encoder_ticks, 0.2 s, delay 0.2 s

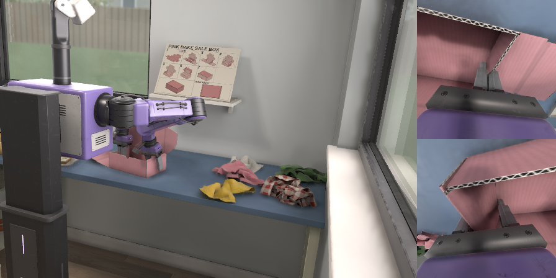R joints 93 43 63 113 -92 -82 111, 476 -172 33, 26 -13 -96, 18 98 -8, 49. L joints 78 21 85 86 -72 -95 87, 500 31 36, 1 -1 -100, 13 99 -1, 7. Torso joints 757. Base. Camera -1034 -937 629, 92 31 -25, 33 -94 7
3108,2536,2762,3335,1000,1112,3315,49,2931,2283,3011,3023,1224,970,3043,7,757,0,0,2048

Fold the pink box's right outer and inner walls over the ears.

3089,2550,2752,3347,914,1133,3338,19,2915,2279,3006,3008,1211,981,3032,4,757,0,0,2048
